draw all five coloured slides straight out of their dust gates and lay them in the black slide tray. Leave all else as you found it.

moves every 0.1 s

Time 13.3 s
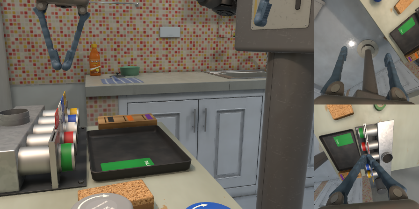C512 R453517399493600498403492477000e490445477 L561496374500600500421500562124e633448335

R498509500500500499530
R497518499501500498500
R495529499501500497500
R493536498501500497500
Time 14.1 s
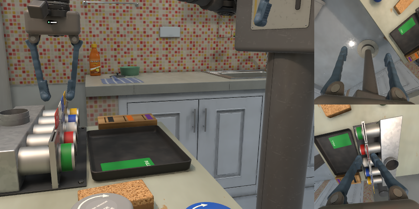C512 R450531398498600500403498477030e492458470 L561496374500600500421500562124e633448336

R496532499
R498527500
R499517500
R499509500
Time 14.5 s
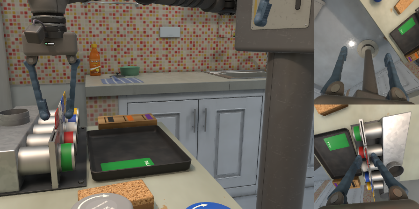C512 R449542398501600500403501477030e494465466 L561496374500600500421500562124e633448336

hold
R500501499500500501470
hold
R500500500
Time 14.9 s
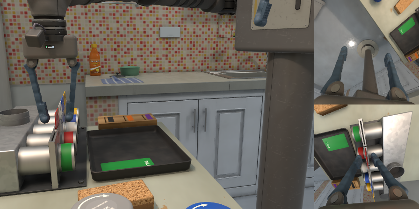C512 R449543398500600500403500477030e494465466 L561496374500600500421500562124e633448336

hold
hold
hold
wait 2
R500493500
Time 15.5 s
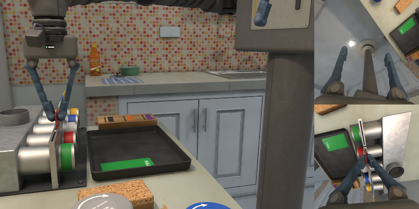C512 R448543398500600500403500478000e494465467 L561496374500600500421500562124e633448336

R500484500
R500469500
R500456500
R500443500
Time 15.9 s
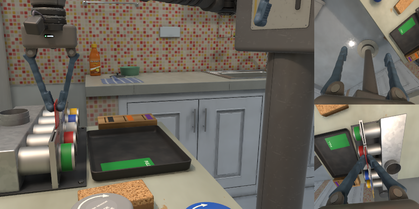C512 R448538398500600500403500477000e494461467 L561496374500600500421500562124e633448336

R502438501
R508446502499500503500
R516461503498500507500
R526479505497500513500
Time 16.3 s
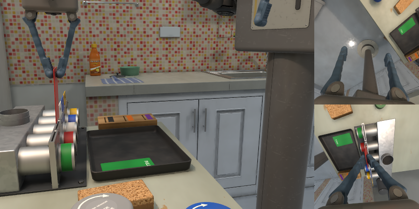C512 R449521398498600500403498477000e492449471 L561496374500600500421500562124e633448336

R535493506496500517500
R542503507494499520500
R548509507494499522500
R550514508493499523500
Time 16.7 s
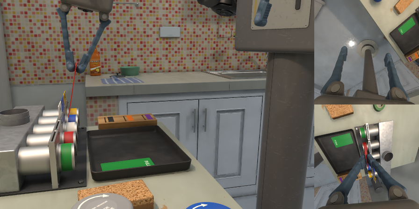C512 R461518400476597495406476478000e487439485 L561496374500600500421500562124e633448335

R550520508493499524500
R547527507493498525500
R542536507494498525500
R538543505494499525500
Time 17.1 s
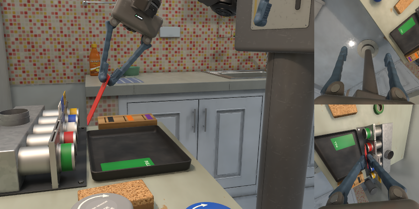C512 R475526402451587488416450479000e489435484 L561496374500600500421500562124e633448335

R534549505494499525500
R530550504493499524500
R525543503494499520500
R519532502495499515500
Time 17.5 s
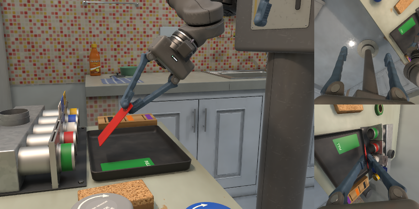C512 R485540404431571483432429482000e496440469 L561496374500600500421500562124e633448336

hold
hold
hold
R501501500500500501500
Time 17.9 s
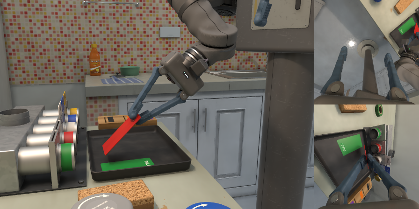C512 R487545404426565481437424484000e500443464 L561496374500600500421500562124e633448336

hold
hold
hold
R500510501
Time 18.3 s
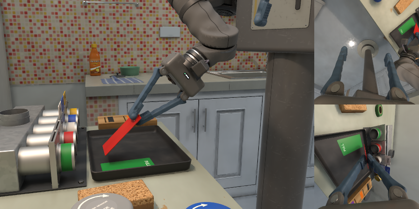C512 R487545404426564481438424484000e501443463 L561496374500600500421500562124e633448336

R501519501
R505527502
R509529502
R512527503
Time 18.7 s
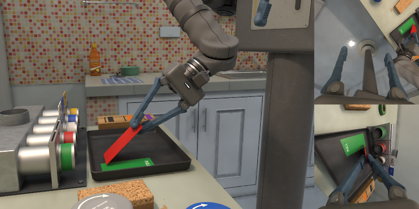C512 R488552404426564481438424484000e501448461 L561496374500600500421500562124e633448336

R513524504500500500524
R510517503
hold
hold
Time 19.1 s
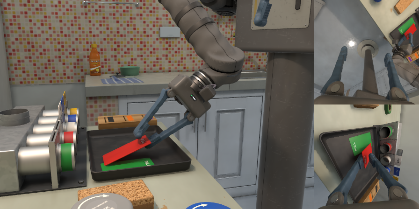C512 R492557405426564481438423484016e503453458 L561496374500600500421500562124e633448336

hold
hold
hold
hold
R505503502502500494500
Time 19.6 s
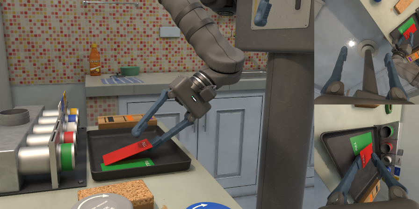C512 R492558405426565481438424484030e503453458 L561496374500600500421500562124e633448336

R510505503503500487500
R515508504505500481500
R517506504506500477500
R513492504506500475500
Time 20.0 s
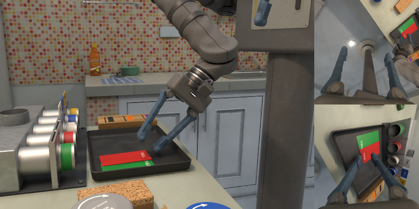C512 R496560406439578485425437480030e498453464 L561496374500600500421500562124e633448335

R503475504506500475500
R482465506505500477500
R462463508505500480500
R446466511504501482500
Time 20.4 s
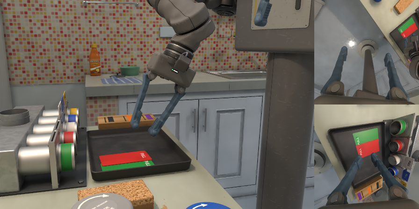C512 R491551408459591490412458477030e488449478 L561496374500600500421500562124e633448335

R438468512504501483500
R435469513503501484500
R434469513503501484500
R434470513503501484500
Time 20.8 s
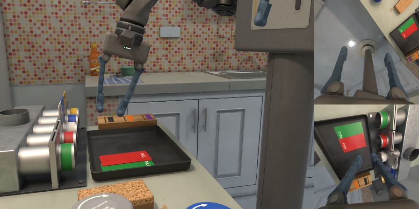C512 R474542412473596494407473477030e482446492 L561496374500600500421500562124e633448335

R435471513503501484500
R436474512503501484500
R439481511504500485500
R450499507503500487500
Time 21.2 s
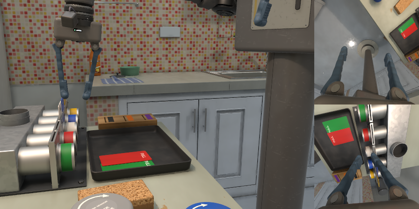C512 R454534416490599498403490478030e481447495 L561496374500600500421500562124e633448336

R464517502503500489500
R479528500
R489529499
R495520500
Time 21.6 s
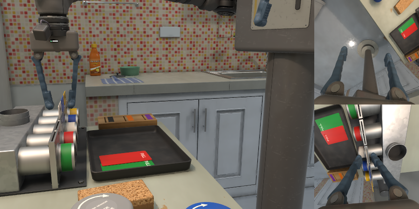C512 R445541416501600500403501478030e482455488 L561496374500600500421500562124e633448336

hold
R499505500
R500502500500500500470
hold
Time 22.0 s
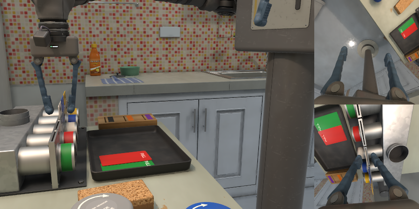C512 R444543416500600500403500478030e482457488 L561496374500600500421500562124e633448336

hold
hold
hold
hold
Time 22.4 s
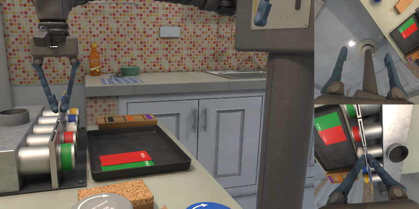C512 R444543416500600500403500478000e482457488 L561496374500600500421500562124e633448335

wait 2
R501492500
R501484500
R501468500
R500456500
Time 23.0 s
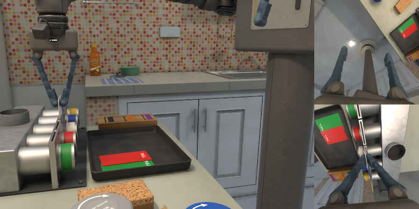C512 R444538416500600500403500478000e482455488 L561496374500600500421500562124e633448335

R500443500
R502438500500500501500
R510445499499500505500
R521460499498500510500
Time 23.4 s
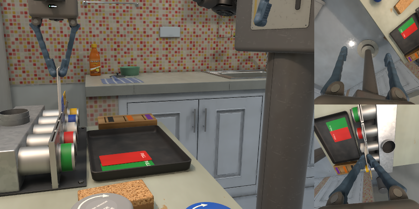C512 R445522416499600500403499478000e483445490 L561496374500600500421500562124e633448336

R534480498496499516500
R544496498495499521500
R550506498494499523500
R553512497493499524500
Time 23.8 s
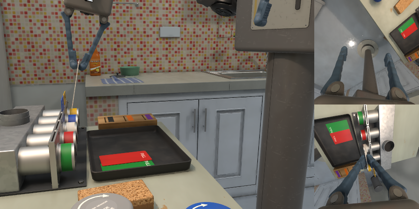C512 R458518415476597495406475478000e483436499 L561496374500600500421500562124e633448335

R552518498493499525500
R549525497493499525500
R545533497493499525500
R540540497493499525500
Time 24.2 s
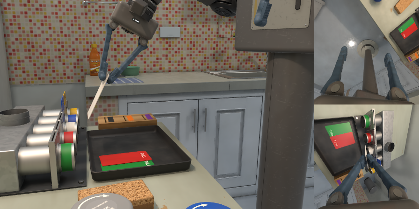C512 R471525415453588489415452479000e485432496 L561496374500600500421500562124e633448335

R536548498493499525500
R533551498493498525500
R528545498494498522500
R522535498495499517500
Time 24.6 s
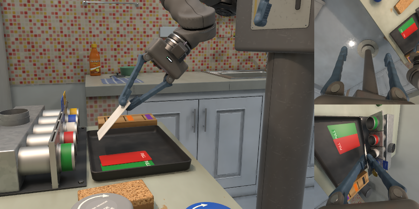C512 R481540414433572483430431482000e492437478 L561496374500600500421500562124e633448336

R514521498496499511500
hold
hold
hold
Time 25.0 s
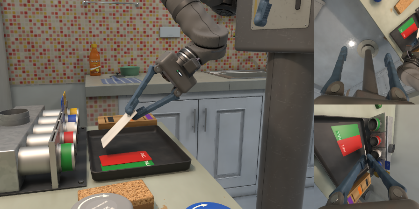C512 R485545414426565480437424484000e496441470 L561496374500600500421500562124e633448336

hold
hold
R500510501
R501520501
R505528502
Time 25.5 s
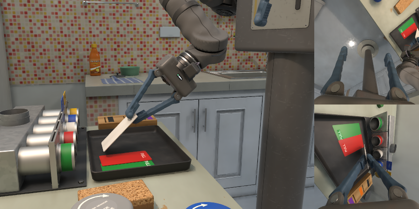C512 R485548414426565480437424484000e496443469 L561496374500600500421500562124e633448336

R509529502500500501500
R512527503
R513524504500500500524
R510517503
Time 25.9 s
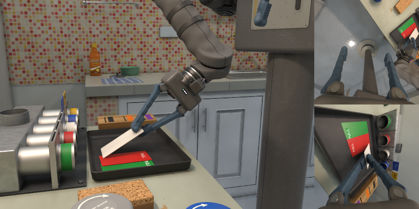C512 R488556415426564480438423484000e497450465 L561496374500600500421500562124e633448336

hold
hold
hold
hold
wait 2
